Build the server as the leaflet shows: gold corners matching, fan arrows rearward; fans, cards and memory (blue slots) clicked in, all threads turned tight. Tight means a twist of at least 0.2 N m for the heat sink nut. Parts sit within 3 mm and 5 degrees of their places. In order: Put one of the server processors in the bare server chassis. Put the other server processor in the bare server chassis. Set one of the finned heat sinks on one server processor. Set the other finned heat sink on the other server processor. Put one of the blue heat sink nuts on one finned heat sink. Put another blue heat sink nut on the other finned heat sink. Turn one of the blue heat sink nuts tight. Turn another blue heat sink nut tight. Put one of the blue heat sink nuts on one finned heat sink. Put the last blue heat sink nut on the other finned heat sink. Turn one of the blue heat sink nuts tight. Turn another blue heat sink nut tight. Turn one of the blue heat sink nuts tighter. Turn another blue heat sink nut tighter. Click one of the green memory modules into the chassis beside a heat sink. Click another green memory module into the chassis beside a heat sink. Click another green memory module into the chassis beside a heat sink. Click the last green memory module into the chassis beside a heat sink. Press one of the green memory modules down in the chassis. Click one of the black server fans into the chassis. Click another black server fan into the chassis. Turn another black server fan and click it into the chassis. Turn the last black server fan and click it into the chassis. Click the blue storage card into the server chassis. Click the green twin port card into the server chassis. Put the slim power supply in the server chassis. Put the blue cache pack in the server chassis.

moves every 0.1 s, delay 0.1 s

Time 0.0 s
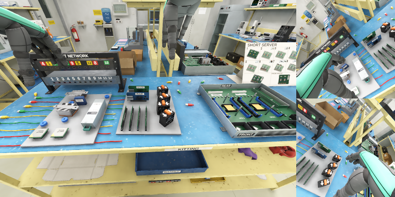C537 R516519333500600501499499600096t515488623i521606624m504606625r487607622l472604602e592503279 L439528314500600501501501400096t515512623i521394624m504394625r487393622l472396602e380525247

hold
Lm500502500
Li498500500m500519499r500511501l500502501
Li496500500m500544485r500542494l502524507
Li495500500m501556462r502564467l506554496
Lm502542456r503552448l507562468
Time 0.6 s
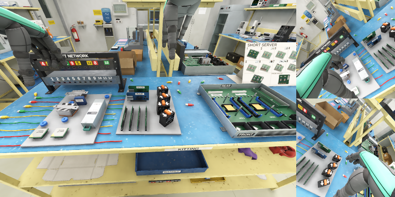C537 R516519333500600501499499600096t515488623i521606624m504606625r487607622l472604602e592503278 L439528314500600500501500400086t515512623i518395624m504426618r487421620l473410608e380525247

Li498500500m502519468r502525453l504539454
hold
Lm501502493l500499483
Lm500500495r500499497
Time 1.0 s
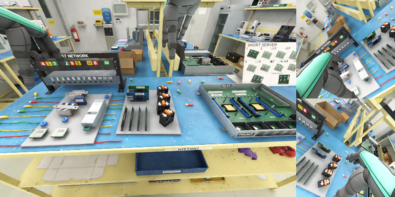C537 R516519333500600501499499600096t515488623i521606624m504606625r487607622l472604602e592503279 L439528314500600500501500400071t515512623i516395624m506456579r490460568l478461564e380525247

Rm500498500 Lr500500498l501501497
Ri498500500m500481499r500489501l500498501 Lr500499499l501500499
Ri496500500m500456485r500458494l502476507 Ll501500499
Ri495500500m502444462r502436467l506446496
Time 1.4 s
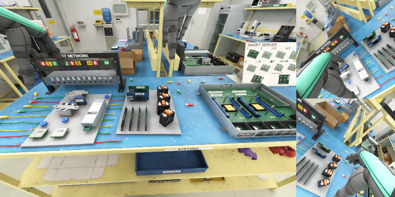C537 R516519333500600501499499600096t515488623i520606624m504595625r487600622l472603603e592503279 L439528314500600500501500400072t515512623i516395624m506456574r490460566l479461560e380525247

Rm502458456r503448447l507438468
Ri498500500m502481468r502475456l504461454
Rl502488462
Rm500498493
